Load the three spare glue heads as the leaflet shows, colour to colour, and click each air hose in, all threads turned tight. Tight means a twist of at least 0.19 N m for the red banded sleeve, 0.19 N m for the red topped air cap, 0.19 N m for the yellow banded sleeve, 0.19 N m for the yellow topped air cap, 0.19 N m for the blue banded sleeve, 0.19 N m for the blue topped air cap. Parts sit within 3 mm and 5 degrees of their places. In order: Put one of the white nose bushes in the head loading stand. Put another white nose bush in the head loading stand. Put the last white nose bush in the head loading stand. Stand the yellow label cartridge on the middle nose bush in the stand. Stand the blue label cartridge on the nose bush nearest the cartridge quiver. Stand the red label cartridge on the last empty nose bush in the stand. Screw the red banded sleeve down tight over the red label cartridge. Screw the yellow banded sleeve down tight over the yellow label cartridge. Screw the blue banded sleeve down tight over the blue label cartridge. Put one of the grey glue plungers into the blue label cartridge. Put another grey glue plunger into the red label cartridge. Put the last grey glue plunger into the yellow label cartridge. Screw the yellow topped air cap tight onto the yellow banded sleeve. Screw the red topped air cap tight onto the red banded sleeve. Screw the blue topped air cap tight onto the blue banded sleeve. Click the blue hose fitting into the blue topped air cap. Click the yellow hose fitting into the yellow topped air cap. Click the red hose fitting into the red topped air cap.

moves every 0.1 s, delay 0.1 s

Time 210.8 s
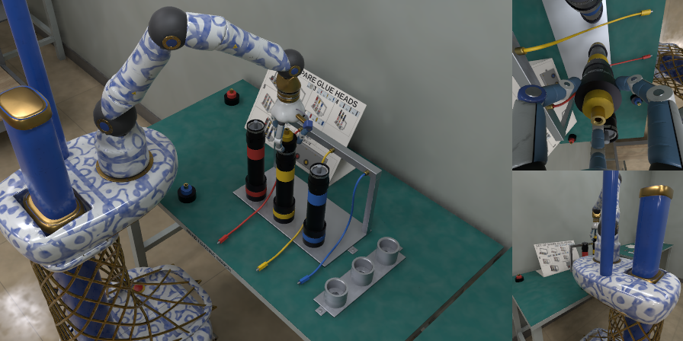C542 R522771584501600501400501492052t500467646i530517646m470518646e452671561

R500505500
R499505500
R499505500500499499500
R500505500
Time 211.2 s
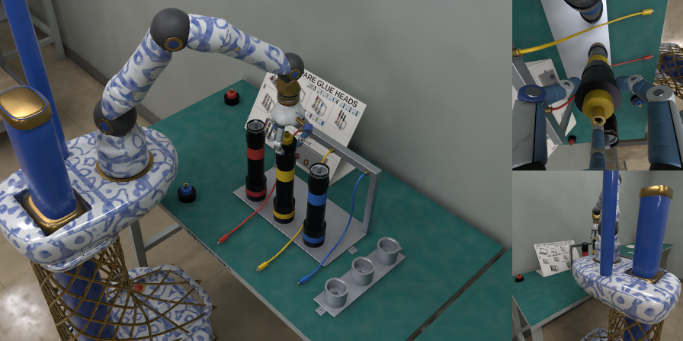C542 R522773584500600501400501492052t500467646i530517646m470518646e454672560

R500505500
R500505500
R500505500
R499506500
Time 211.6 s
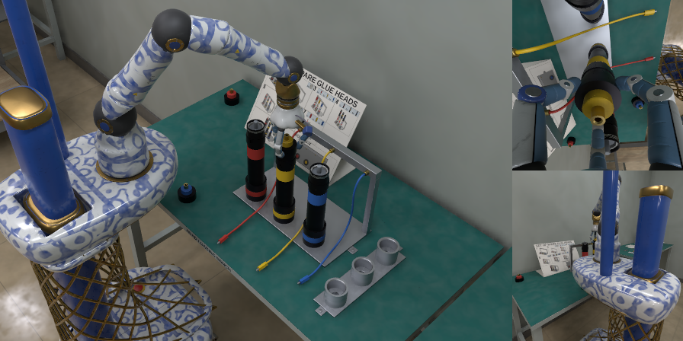C542 R522776584501600501400501492052t500467646i530517646m470518646e454672560

R500499500
hold
hold
hold
